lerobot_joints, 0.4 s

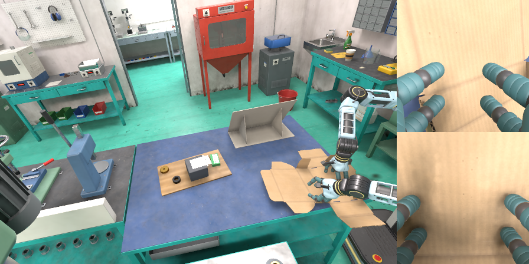R joints 103 15 -117 87 -76 68 -26, 476 -32 17, 0 0 -100, 4 -100 0, 77, tips 19 -47 131, 19 46 131, -19 47 131, -19 -45 131. L joints 93 35 -106 75 -66 40 -66, 640 85 74, 36 -54 -76, -19 -84 51, 35, tips 18 26 131, 19 -25 131, -19 -26 131, -19 26 131. Torso joints 671. Base. Camera 1070 717 936, 9 -81 -58, -99 -2 -13
{"right_j1.pos": 102.7, "right_j2.pos": 14.8, "right_j3.pos": -116.8, "right_j4.pos": 87.3, "right_j5.pos": -75.6, "right_j6.pos": 67.9, "right_j7.pos": -25.5, "right_grip.pos": 69, "right_thumb_x.pos": 18.6, "right_thumb_y.pos": -47.1, "right_thumb_z.pos": 130.8, "right_index_x.pos": 18.6, "right_index_y.pos": 46.5, "right_index_z.pos": 131.2, "right_middle_x.pos": -18.6, "right_middle_y.pos": 46.6, "right_middle_z.pos": 131.3, "right_ring_x.pos": -18.6, "right_ring_y.pos": -45.5, "right_ring_z.pos": 130.9, "left_j1.pos": 93.4, "left_j2.pos": 34.6, "left_j3.pos": -105.7, "left_j4.pos": 74.7, "left_j5.pos": -65.7, "left_j6.pos": 39.7, "left_j7.pos": -66.2, "left_grip.pos": 31, "left_thumb_x.pos": 18.3, "left_thumb_y.pos": 25.8, "left_thumb_z.pos": 131.1, "left_index_x.pos": 18.6, "left_index_y.pos": -25.0, "left_index_z.pos": 131.1, "left_middle_x.pos": -18.6, "left_middle_y.pos": -26.3, "left_middle_z.pos": 131.2, "left_ring_x.pos": -18.6, "left_ring_y.pos": 25.9, "left_ring_z.pos": 130.9, "t1.pos": 670.6, "forward.pos": 0.0, "left.pos": 0.0, "turn_left.pos": 0.0}

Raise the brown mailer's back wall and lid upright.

{"right_j1.pos": 101.6, "right_j2.pos": 14.6, "right_j3.pos": -117.6, "right_j4.pos": 87.0, "right_j5.pos": -76.4, "right_j6.pos": 66.6, "right_j7.pos": -25.3, "right_grip.pos": 68, "right_thumb_x.pos": 18.6, "right_thumb_y.pos": -45.7, "right_thumb_z.pos": 131.3, "right_index_x.pos": 18.6, "right_index_y.pos": 46.8, "right_index_z.pos": 131.9, "right_middle_x.pos": -18.6, "right_middle_y.pos": 45.9, "right_middle_z.pos": 132.0, "right_ring_x.pos": -18.6, "right_ring_y.pos": -50.0, "right_ring_z.pos": 131.0, "left_j1.pos": 104.9, "left_j2.pos": 44.1, "left_j3.pos": -118.0, "left_j4.pos": 99.2, "left_j5.pos": -87.3, "left_j6.pos": 24.8, "left_j7.pos": -43.5, "left_grip.pos": 31, "left_thumb_x.pos": 18.4, "left_thumb_y.pos": 25.3, "left_thumb_z.pos": 131.1, "left_index_x.pos": 18.6, "left_index_y.pos": -25.2, "left_index_z.pos": 131.1, "left_middle_x.pos": -18.6, "left_middle_y.pos": -25.0, "left_middle_z.pos": 131.0, "left_ring_x.pos": -18.6, "left_ring_y.pos": 25.7, "left_ring_z.pos": 130.9, "t1.pos": 671.2, "forward.pos": -0.1, "left.pos": 0.0, "turn_left.pos": 0.0}
